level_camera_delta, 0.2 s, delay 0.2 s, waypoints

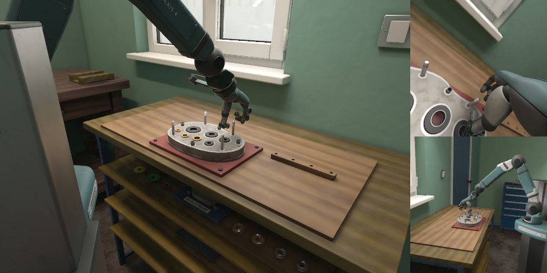R 93 305 751, 0 100 0, 80 0 60, 30, tips 15 16 108, 16 79 109, 6 43 74. Base. Camera 385, 0 41 91, 100 -1 0

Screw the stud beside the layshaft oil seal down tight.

R500497500500501500502t501498501i500501500m500500500 B500500500
